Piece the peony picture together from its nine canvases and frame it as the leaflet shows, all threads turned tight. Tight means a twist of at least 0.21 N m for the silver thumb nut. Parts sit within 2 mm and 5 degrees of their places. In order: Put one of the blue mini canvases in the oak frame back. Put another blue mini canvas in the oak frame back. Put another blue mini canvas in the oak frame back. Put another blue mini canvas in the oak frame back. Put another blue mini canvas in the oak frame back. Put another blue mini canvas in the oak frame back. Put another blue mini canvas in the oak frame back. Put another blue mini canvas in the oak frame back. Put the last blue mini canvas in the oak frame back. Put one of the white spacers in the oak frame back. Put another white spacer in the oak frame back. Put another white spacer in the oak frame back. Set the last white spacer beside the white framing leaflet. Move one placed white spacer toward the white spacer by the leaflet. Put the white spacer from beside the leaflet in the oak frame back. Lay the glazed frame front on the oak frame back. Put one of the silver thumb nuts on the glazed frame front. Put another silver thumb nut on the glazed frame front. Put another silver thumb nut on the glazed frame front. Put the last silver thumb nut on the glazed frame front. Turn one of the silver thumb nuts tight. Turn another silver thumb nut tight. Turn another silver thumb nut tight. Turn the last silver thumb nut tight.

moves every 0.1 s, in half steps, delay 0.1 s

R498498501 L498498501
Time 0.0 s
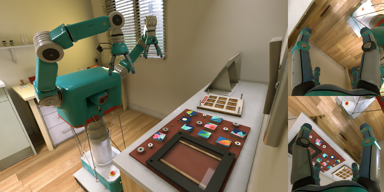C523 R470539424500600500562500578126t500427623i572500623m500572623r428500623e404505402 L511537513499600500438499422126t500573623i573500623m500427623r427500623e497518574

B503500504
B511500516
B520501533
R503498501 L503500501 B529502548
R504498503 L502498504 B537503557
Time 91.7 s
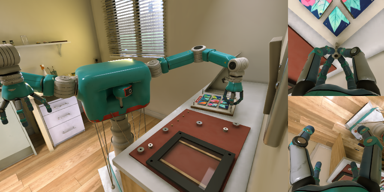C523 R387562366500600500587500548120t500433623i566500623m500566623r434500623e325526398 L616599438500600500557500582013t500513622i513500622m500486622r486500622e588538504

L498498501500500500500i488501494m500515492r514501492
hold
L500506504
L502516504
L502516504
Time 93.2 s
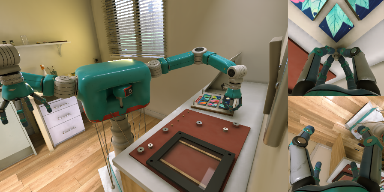C523 R387562366500600500587500548120t500433623i566500623m500566623r434500623e325526398 L616609438500600500557500582013t500513622i513500622m500487622r486500622e589541503

Lt500501500i501500500m500499500r499500500
Lt500502500i502500500m500498500r498500500
Lt500503500i503500500m500497500r497500500
L501494502i503500500
L501488502t500502500m500498500
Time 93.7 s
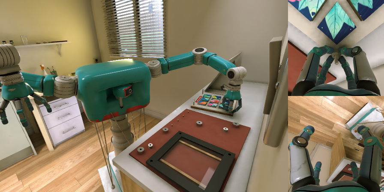C523 R387562366500600500587500548120t500433623i566500623m500566623r434500623e325526398 L616611438500600500557500582019t500516622i515500622m500484623r483500622e589542503

L500470500t500502500i503500500m500497500
L495450496500502500500t500504500i505500500m500495500r497500500
L484442477500518500500r496500500
L468446451500538500500t500503501i504500501
L451464427500556500500i502500501e501490445
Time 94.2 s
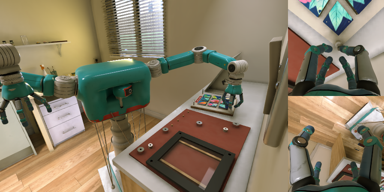C523 R387561366500600500587500548120t500433623i566500623m500566623r434500623e325526398 L614601435500600500564500577028t500521622i521500622m500479623r480500623e589540503

L440484411500568500500
L437494404500574500500
L437500404502574499500
L440506410500570500500
L445514420500562500500
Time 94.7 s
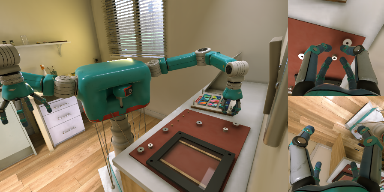C523 R387562366500600500587500548120t500433623i566500623m500566623r434500623e325526398 L597598410500600500598500521030t500522623i522500623m500478623r478500623e588540483

L462524445499544498500
L477526469497526499500
L492516489
L497504499500502500500
hold
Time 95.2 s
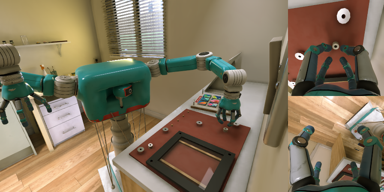C523 R387562366500600500587500548120t500433623i566500623m500566623r434500623e325526398 L590604399500600500600500492030t500522623i522500623m500478623r478500623e586544470

hold
L501510502
L499522503
L499532503
L499534503t500495500i496500500m500504500r503500501
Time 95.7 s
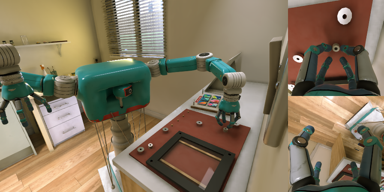C523 R387562366500600500587500548120t500433623i566500623m500566623r434500623e325526398 L590607399500600500600500492030t500522623i522500623m500478623r478500623e586546470

L499530503i495500500m500505500r504500501
L498520501t500494500i495500500r504500500
L498510501t500495500i495500500m500505500r506500500
L500500500t500498499i498500499m500502499r503500499
Lt500495498i492500497m500508497r509500497
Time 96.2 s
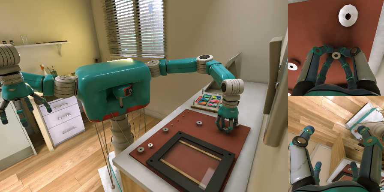C523 R387562366500600500587500548120t500433623i566500623m500566623r434500623e325526398 L590614399500600500600500492018t500515623i517500623m500483623r483500623e586549470

Lt500498499i498500499m500502499r503500499
Lt500495498i494500497m500507497r507500497
Lt500492496i490500495m500511495r511500495
L498494501
L499474503
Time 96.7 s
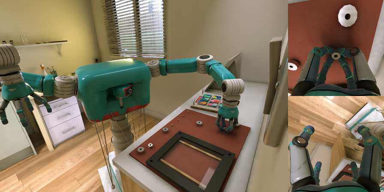C523 R387562366500600500587500548120t500433623i566500623m500566623r434500623e325526398 L590614399500600500600500492014t500513623i514500622m500485622r486500623e586549470

L499452507i491500496
L493434526500504500500r510500495
L488430551500510500500
L480446578500518500500
L475470599500522500500
